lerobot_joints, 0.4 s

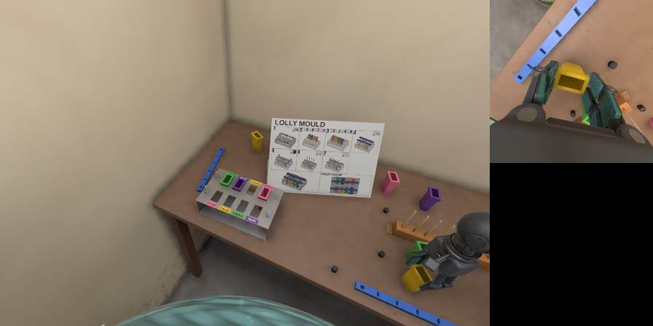R joints 122 63 31 128 83 58 -57, 541 -347 96, 0 1 -100, 90 44 0, 54. Torso joints 728. Base. Camera 126 29 779, 66 26 -71, 37 -93 0
{"j1.pos": 122.1, "j2.pos": 63.2, "j3.pos": 31.4, "j4.pos": 127.6, "j5.pos": 83.3, "j6.pos": 58.1, "j7.pos": -57.3, "grip.pos": 49, "t1.pos": 728.2, "forward.pos": 0.0, "left.pos": 0.0, "turn_left.pos": 0.0}

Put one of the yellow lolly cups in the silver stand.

{"j1.pos": 124.2, "j2.pos": 62.2, "j3.pos": 33.0, "j4.pos": 128.7, "j5.pos": 86.1, "j6.pos": 60.1, "j7.pos": -55.5, "grip.pos": 40, "t1.pos": 727.5, "forward.pos": 0.0, "left.pos": 0.0, "turn_left.pos": 0.0}
